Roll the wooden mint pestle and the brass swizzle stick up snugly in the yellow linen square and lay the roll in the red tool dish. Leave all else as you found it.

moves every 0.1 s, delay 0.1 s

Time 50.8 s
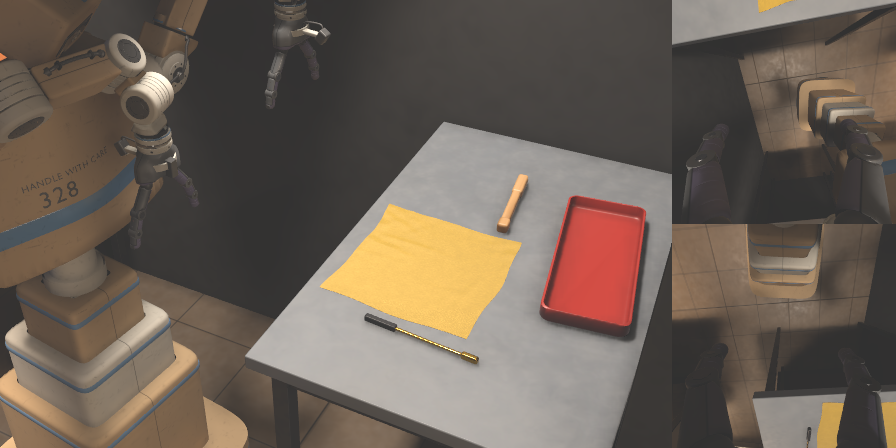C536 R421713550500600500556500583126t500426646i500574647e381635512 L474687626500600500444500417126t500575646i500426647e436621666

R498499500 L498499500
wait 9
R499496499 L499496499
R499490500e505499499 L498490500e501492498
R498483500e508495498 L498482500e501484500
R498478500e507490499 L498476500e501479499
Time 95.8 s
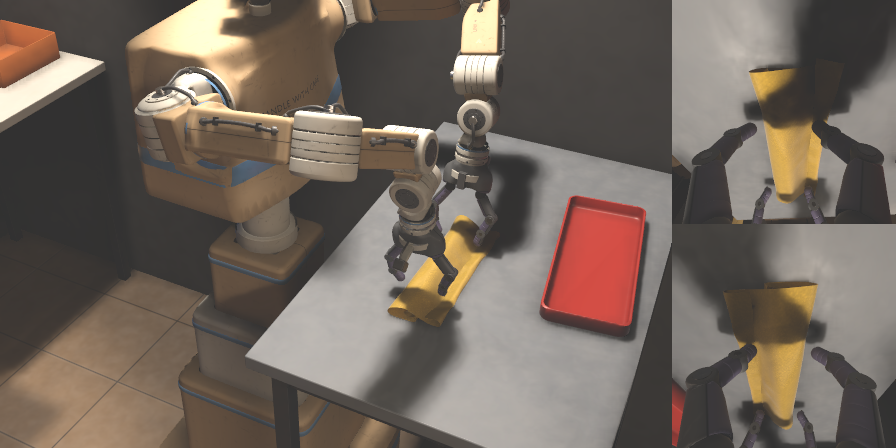C536 R532740537510598518413500550064t500460646i500540646e491644491 L553740573490598482587500450064t500541646i500460647e564645634

hold
L498499501
hold
hold
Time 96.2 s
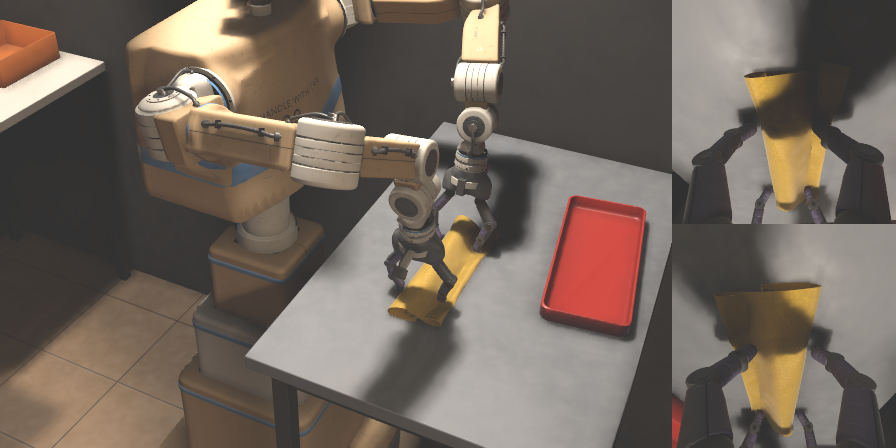C536 R532742537510598518413500550064t500460646i500540646e492644491 L553742573490598482587500450064t500541646i500460647e564646633

hold
L500498500
R499498500
hold
hold
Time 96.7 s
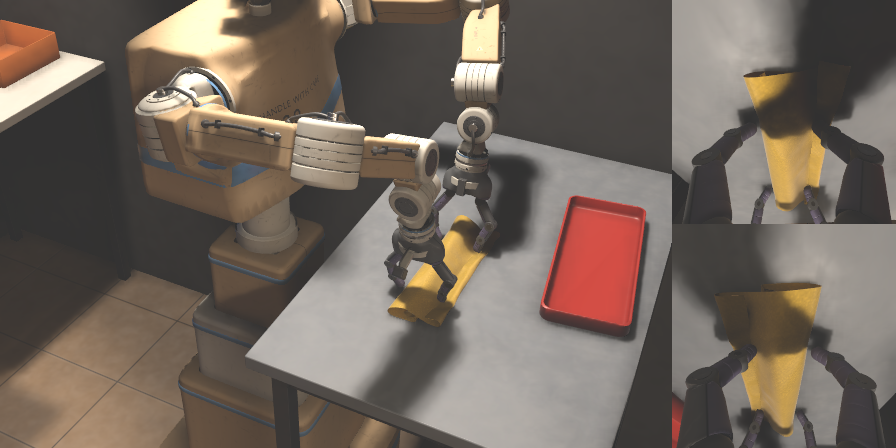C536 R532742537510598518413500550064t500460646i500540646e492644491 L553742573490598482587500450064t500541646i500460647e564646633

hold
Rt500505500i500495500 Lt500495500i500505500
hold
Rt500505500i500495500 Lt500495500i500505500
Rt500505500i500495500 Lt500495500i500505500
Rt500505500i500495500 Lt500495500i500505500
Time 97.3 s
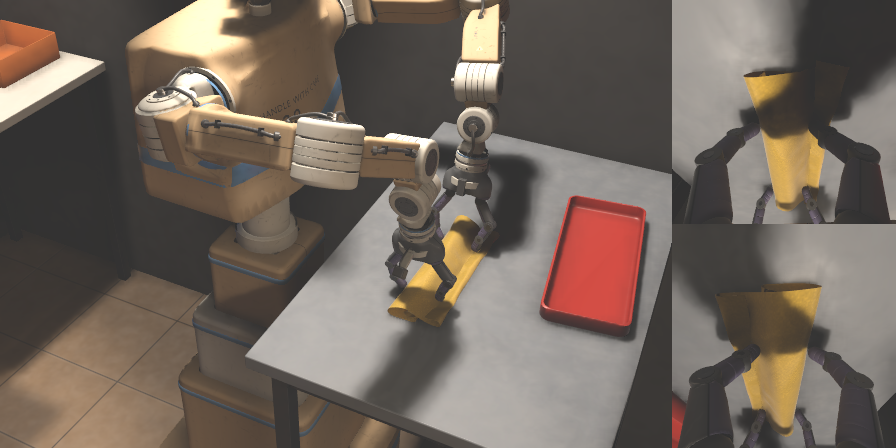C536 R532742537510598518413500550054t500465646i500535646e492644491 L553742573490598482587500450055t500536646i500464647e564646633

Rt500505500i500495500 Lt500495500i500505500
Rt500505500i500495500 Lt500495500i500505500
Rt500505500i500495500 Lt500495500i500505500
Rt500506500i500495500 Lt500495500i500505500
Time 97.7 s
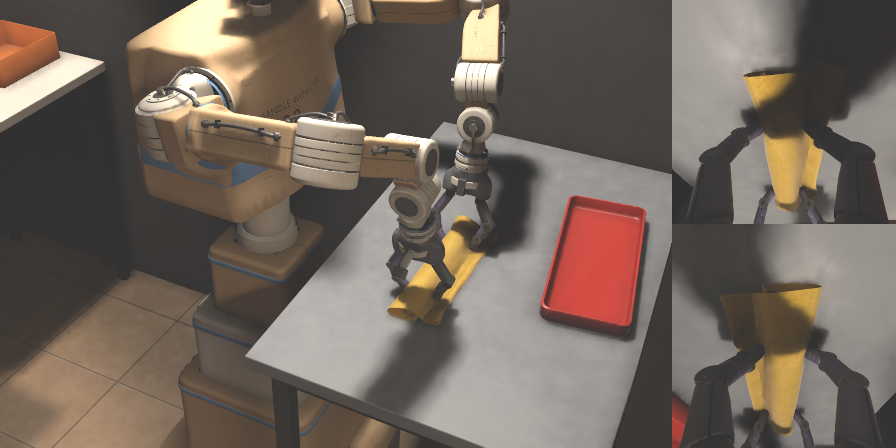C536 R532742537510598518413500550042t500471646i500530646e492644491 L553742573490598482587500450043t500530646i500470647e564646633

Rt500506500i500495500 Lt500495500i500505500
Rt500506500i500495500 Lt500495500i500505500
Rt500506500i500495500 Lt500495500i500505500
Rt500507499 Lt500495500i500506500
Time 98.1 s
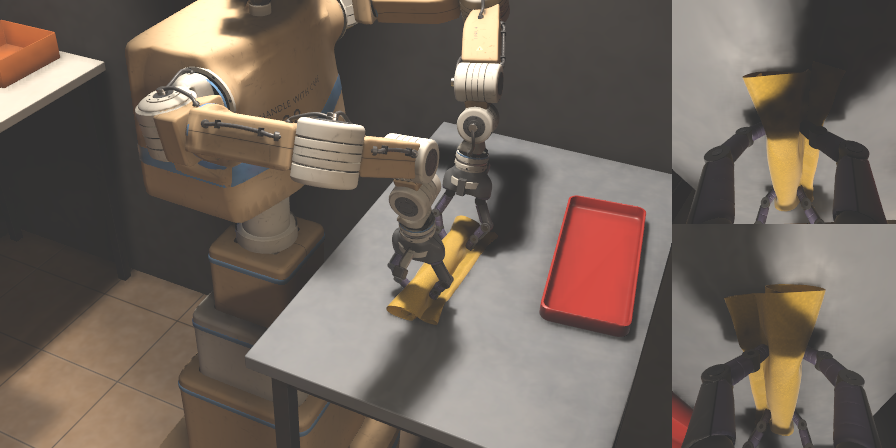C536 R532742537510598518413500550035t500476647i500527647e492644491 L553742573490598482587500450034t500524646i500474647e564646633

Rt500503499i500498499 Lt500495500
Rt500508497i500490497 Lt500499500i500503499
Rt500513495i500482494 Lt500493498i500511497
Rt500516494i500477492 Lt500488496i500519494
Ri500477493 Lt500484494i500524491
R499495501 L499495501
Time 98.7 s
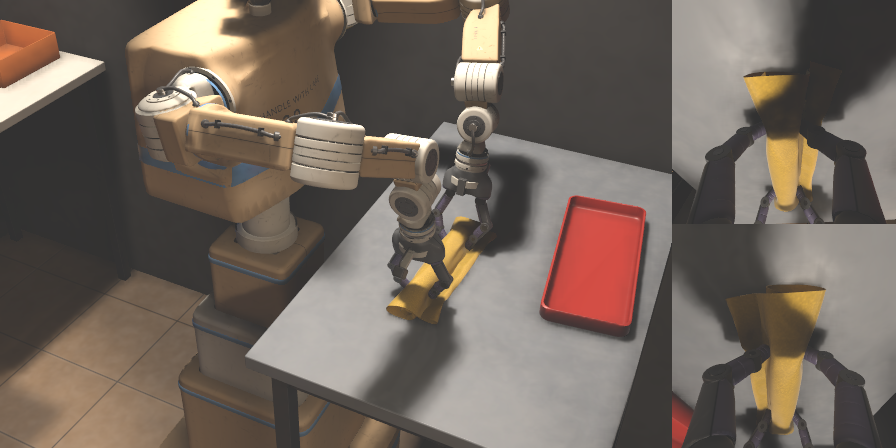C536 R532742537510598518413500550033t500477646i500527647e492644491 L553742573490598482587500450033t500524646i500474648e564646633

R499487501 L499487500
R499476500 L500477500i500524492
R500468499t500511496 L500468500i500517494
R501464499i500483494 L501463500i500517494
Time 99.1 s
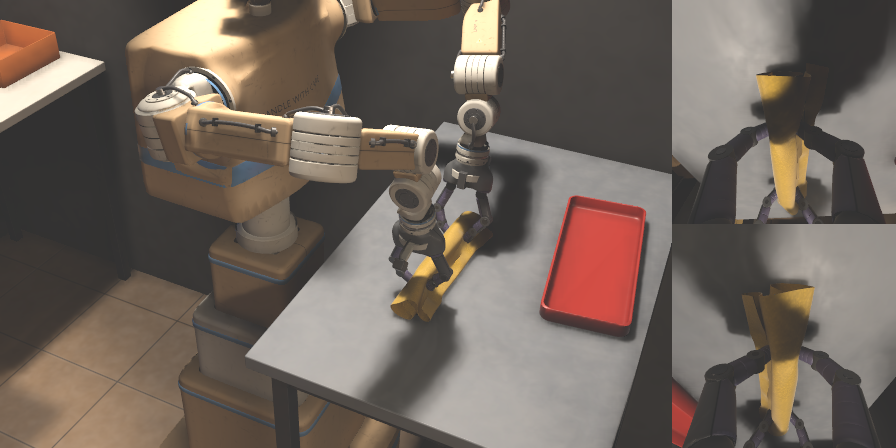C536 R533735537511598518413500550023t500482645i500521646e490638491 L553735573490598482587500450022t500519645i500480646e563640635

R501464500e493476503 L501465500
R500474500 L500475500
R499488500 L500488500
L500496500
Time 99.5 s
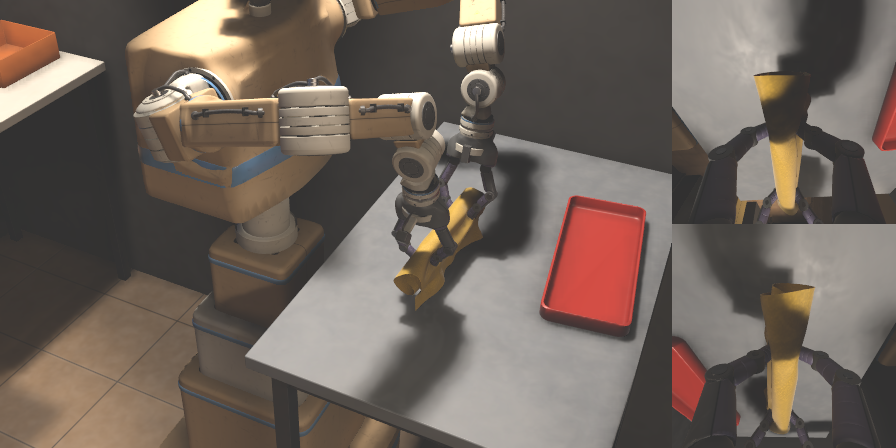C536 R533722537510598518413500550023t500482645i500521646e487631491 L554722572490598482587500450022t500519645i500480646e562634637

hold
hold
hold
hold
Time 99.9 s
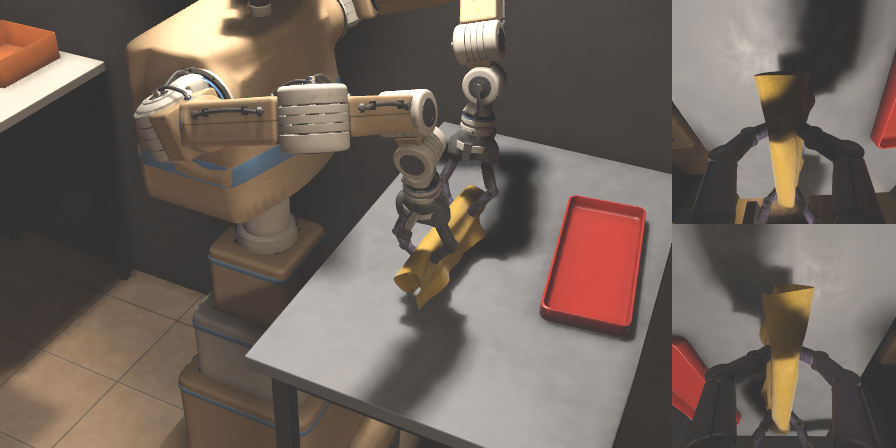C536 R533722536510598518413500550023t500482645i500521646e487631491 L554722572490598482587500450022t500519645i500480646e562634636

R498498501
L499498501
hold
hold
